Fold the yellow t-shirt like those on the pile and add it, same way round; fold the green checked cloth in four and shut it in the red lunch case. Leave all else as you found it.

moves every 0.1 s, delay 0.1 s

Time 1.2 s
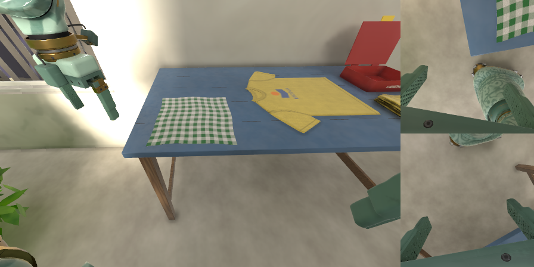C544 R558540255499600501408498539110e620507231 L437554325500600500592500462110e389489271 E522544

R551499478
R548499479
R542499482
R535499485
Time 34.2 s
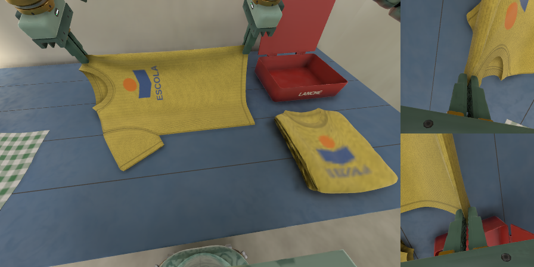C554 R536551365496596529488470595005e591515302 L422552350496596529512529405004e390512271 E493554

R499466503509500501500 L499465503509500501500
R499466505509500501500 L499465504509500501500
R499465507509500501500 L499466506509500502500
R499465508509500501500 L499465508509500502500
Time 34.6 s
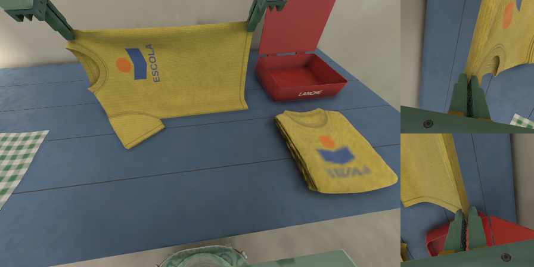C554 R536537366495591541488459590005e592509300 L422537352495591541511541410004e390508269 E493554

R499466509509500502500 L499466509509500501500
R499466510509500502500 L499466510510500501500
R499467511509500501500 L499467510510500501500
R498467511510500501500 L499467511509500501500
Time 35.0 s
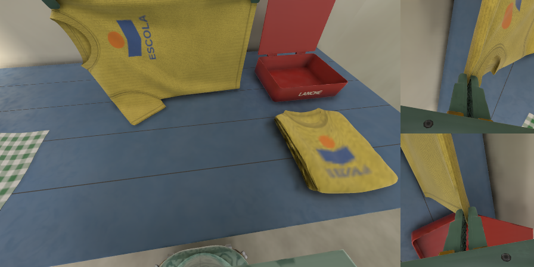C554 R536522370493585552489447584005e590503298 L421523356493585552510553416004e392504269 E493554

R498467512510500501500 L499467512510499501500e507490500
R498468513510500501500 L499468513510499502500e508489500
R498469515510500501500 L498468515511500502500
R498470517511501502500 L497469517511500501500
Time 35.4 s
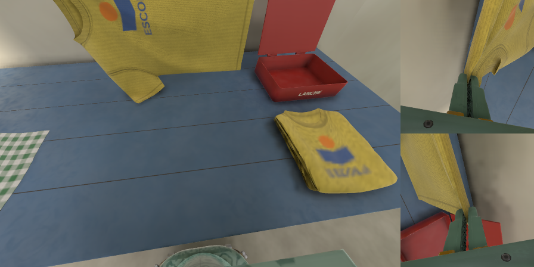C554 R535507377491576565490435575005e586498297 L420508362491576564509565425004e396499270 E493554

R497470519511500502500 L497470519511500501500
R497471521510500501500 L498470520511500502500
R497473520510500501500 L498472519510500502500
R497476518509500501500 L498476518509500501500
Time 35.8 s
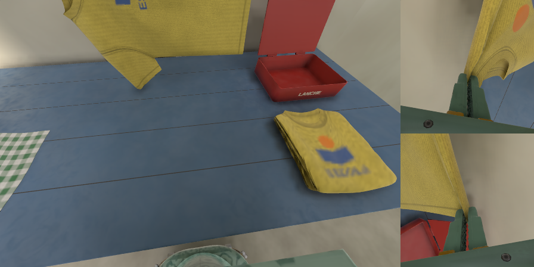C554 R534497384490567574492426567005e581497297 L419497370490567574508574434003e400498272 E493554

R499481515507500501500 L498482515507500501500
R499486511505500501500 L498487511506500501500
R499492505 L499492505
R500497501502500500500 L500496501
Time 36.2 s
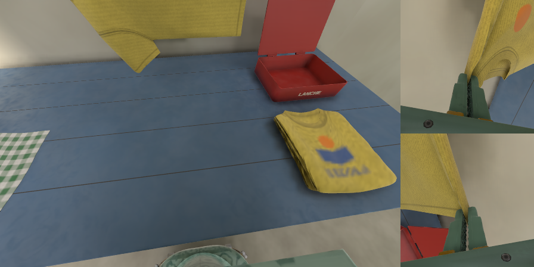C554 R533488391489559580493419559005e574495298 L418489377490559580507581442003e406497275 E493554

hold
hold
hold
hold
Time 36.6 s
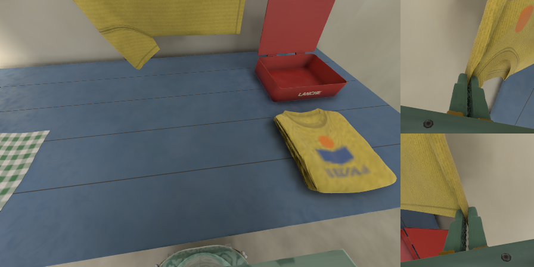C554 R533488392489558581492419558005e575495298 L419489377490558581507581442003e406497275 E493554

hold
hold
hold
hold
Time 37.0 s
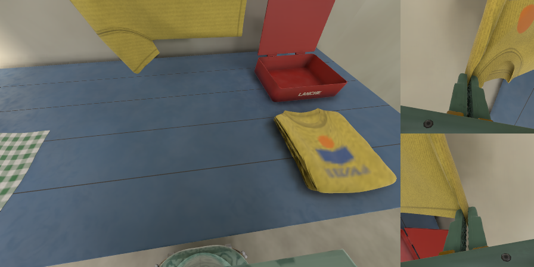C554 R533488392489558581492419558005e575495298 L419489377490558581507581442003e406497275 E493554

hold
hold
hold
hold
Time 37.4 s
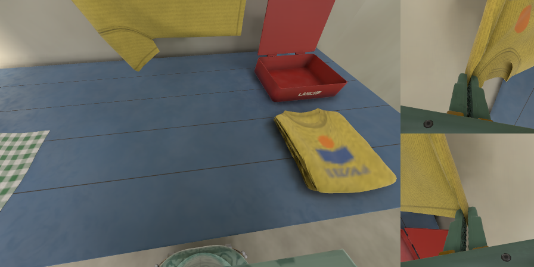C554 R533488392489558581492419558005e575495298 L419489377490558581507581442003e406497275 E493554

hold
hold
hold
hold
